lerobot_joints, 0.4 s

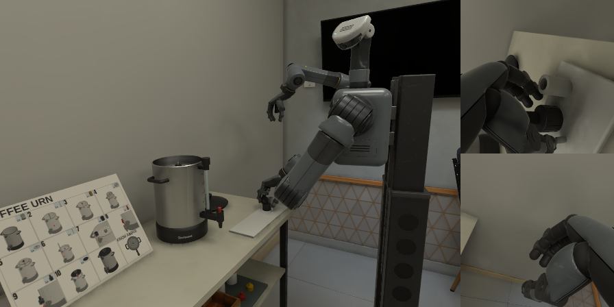R joints 113 128 -90 135 -97 83 -121, 400 -338 398, 1 -1 -100, 87 -50 1, 30, tips 16 23 124, 26 70 125, 6 70 125, -13 40 66. L joints 35 10 -86 99 -11 -93 55, 396 -111 45, 24 39 -89, -85 52 0, 53, tips 17 -12 124, 27 -82 124, 6 -82 125, -13 -40 66. Torso joints 671. Base. Camera 116 1163 539, 33 -92 -20, -94 -33 -3
{"right_j1.pos": 112.5, "right_j2.pos": 127.6, "right_j3.pos": -90.0, "right_j4.pos": 134.6, "right_j5.pos": -96.8, "right_j6.pos": 82.8, "right_j7.pos": -121.3, "right_grip.pos": 32, "right_thumb_x.pos": 16.4, "right_thumb_y.pos": 23.2, "right_thumb_z.pos": 123.8, "right_index_x.pos": 25.7, "right_index_y.pos": 70.3, "right_index_z.pos": 124.6, "right_middle_x.pos": 5.6, "right_middle_y.pos": 70.0, "right_middle_z.pos": 124.5, "right_ring_x.pos": -13.1, "right_ring_y.pos": 40.3, "right_ring_z.pos": 66.4, "left_j1.pos": 34.8, "left_j2.pos": 9.9, "left_j3.pos": -86.4, "left_j4.pos": 98.8, "left_j5.pos": -10.8, "left_j6.pos": -92.8, "left_j7.pos": 55.1, "left_grip.pos": 55, "left_thumb_x.pos": 16.6, "left_thumb_y.pos": -12.0, "left_thumb_z.pos": 123.5, "left_index_x.pos": 26.7, "left_index_y.pos": -81.8, "left_index_z.pos": 124.4, "left_middle_x.pos": 5.6, "left_middle_y.pos": -81.7, "left_middle_z.pos": 124.7, "left_ring_x.pos": -13.1, "left_ring_y.pos": -40.0, "left_ring_z.pos": 66.2, "t1.pos": 671.3, "forward.pos": 0.0, "left.pos": 0.0, "turn_left.pos": 0.0}

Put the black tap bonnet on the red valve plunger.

{"right_j1.pos": 112.5, "right_j2.pos": 127.6, "right_j3.pos": -90.1, "right_j4.pos": 134.5, "right_j5.pos": -96.9, "right_j6.pos": 82.7, "right_j7.pos": -121.3, "right_grip.pos": 32, "right_thumb_x.pos": 16.6, "right_thumb_y.pos": 22.7, "right_thumb_z.pos": 123.4, "right_index_x.pos": 25.8, "right_index_y.pos": 70.4, "right_index_z.pos": 124.6, "right_middle_x.pos": 5.6, "right_middle_y.pos": 69.4, "right_middle_z.pos": 124.5, "right_ring_x.pos": -13.3, "right_ring_y.pos": 40.3, "right_ring_z.pos": 65.8, "left_j1.pos": 35.2, "left_j2.pos": 10.1, "left_j3.pos": -87.4, "left_j4.pos": 97.8, "left_j5.pos": -10.5, "left_j6.pos": -91.6, "left_j7.pos": 56.4, "left_grip.pos": 55, "left_thumb_x.pos": 16.8, "left_thumb_y.pos": -12.9, "left_thumb_z.pos": 123.4, "left_index_x.pos": 26.5, "left_index_y.pos": -82.1, "left_index_z.pos": 124.3, "left_middle_x.pos": 5.6, "left_middle_y.pos": -82.0, "left_middle_z.pos": 124.6, "left_ring_x.pos": -13.3, "left_ring_y.pos": -40.0, "left_ring_z.pos": 66.3, "t1.pos": 671.7, "forward.pos": 0.0, "left.pos": 0.0, "turn_left.pos": 0.0}
